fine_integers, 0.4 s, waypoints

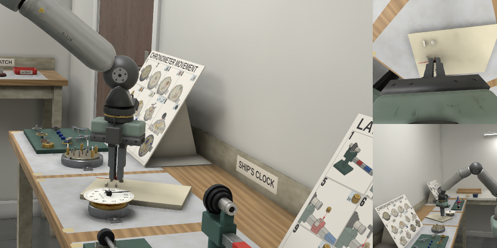R 561 44 44, 0 0 -100, 85 -52 0, 6. Camera 184 -1230 431, 38 90 -20, 92 -38 6
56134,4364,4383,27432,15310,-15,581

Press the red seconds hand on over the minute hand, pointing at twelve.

55428,2409,7415,30031,9184,1,6
